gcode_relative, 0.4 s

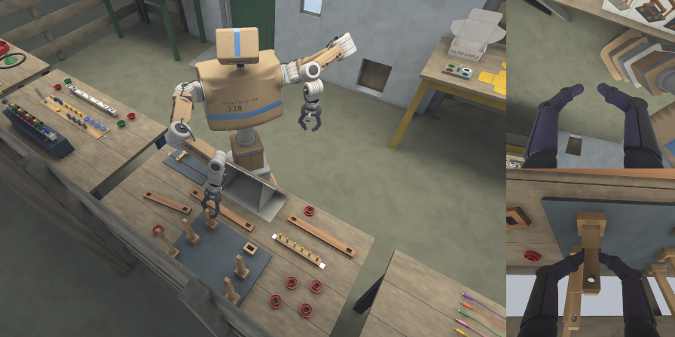R 506 -307 977, 32 -34 -89, 76 65 2, 15, tips 0 -15 145, 0 16 146. L 308 262 1203, 2 4 -100, -53 -85 -5, 20, tips 0 19 146, 0 -18 147. Base. Camera 1228 -235 2200, -60 13 -79, 26 96 -4

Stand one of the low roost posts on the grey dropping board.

T1 G91 G1 X0.4 Y0.6 Z-9.1 A0.0 B0.0 C0.0 S0.1
T2 G91 G1 X0.0 Y0.0 Z0.0 A0.0 B0.0 C0.0 S20.9
